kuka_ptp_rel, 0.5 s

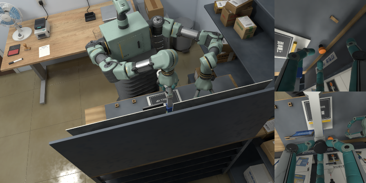R joints 111 0 -79 60 -129 138 151, 527 42 1197, 1 2 -100, 76 65 2, 33, tips 0 -25 146, 22 12 146, -20 12 146. L joints 80 46 -64 99 -129 102 66, 581 214 1038, 31 -29 -91, 67 74 0, 73, tips 0 83 146, 21 -13 147, -22 -13 147. Torso joints 377. Base. Camera 1103 -262 2137, -56 13 -82, 40 91 -12

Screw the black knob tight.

R: PTP_REL {A1 0.44, A2 -0.17, A3 -1.11, A4 -0.17, A5 1.23, A6 -0.89, A7 -6.14}
R: GRIP(37.9)
R: SET_thumb({thumb_x 0.0, thumb_y -18.2, thumb_z 6.2})
R: SET_index({index_x 20.1, index_y 14.3, index_z 9.4})
R: SET_middle({middle_x -16.6, middle_y 11.3, middle_z 7.3})
L: PTP_REL {A1 -0.01, A2 0.00, A3 0.00, A4 -0.07, A5 0.02, A6 -0.02, A7 -0.05}
